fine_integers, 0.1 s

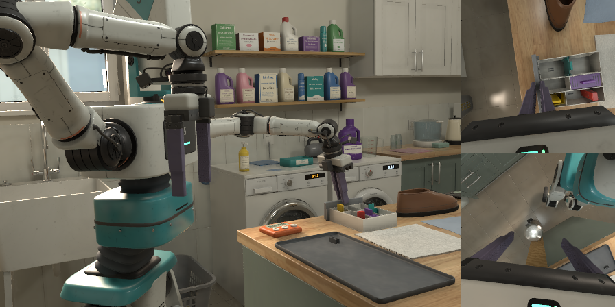R 269 -258 1132, 0 0 -100, 0 100 0, 128. L 521 549 927, 18 16 -97, 66 -75 0, 11. Base. Camera 568 -1042 1279, -27 96 -11, 96 27 -4
26873,-25758,113195,5,31411,23,12800,52087,54917,92663,-28385,-10622,-3534,1088,0,0,0

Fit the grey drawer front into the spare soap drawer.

26866,-25742,113201,5,31411,24,12800,52096,54916,92420,-28387,-10624,-3552,0,-1,-3,3
